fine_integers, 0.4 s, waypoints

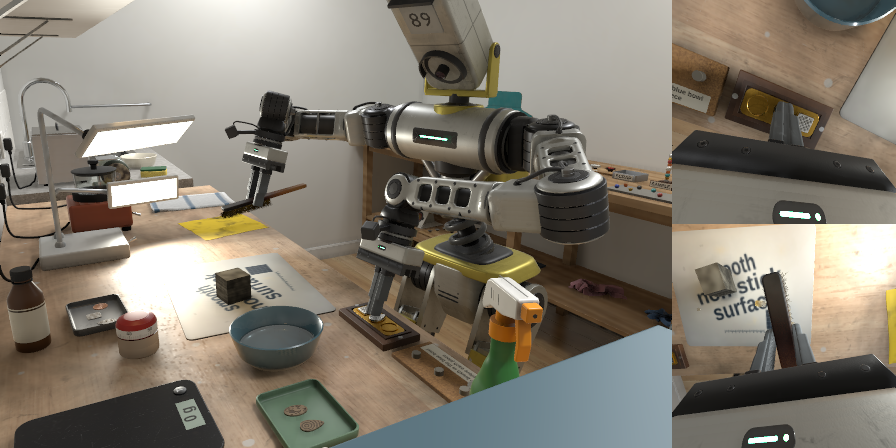R 374 -283 1039, 29 -1 -96, -3 -100 1, 24. L 368 112 920, 34 0 -94, 1 -100 0, 0. Base. Camera 944 734 1324, -59 -75 -29, -79 62 0
37437,-28281,103863,30969,-453,4620,2369,36815,11161,91976,-30910,-103,-5406,0,0,0,0

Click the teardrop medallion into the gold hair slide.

37434,-28281,103874,30968,-454,4621,0,36858,11143,90059,-30928,-104,-5389,0,-2,0,1
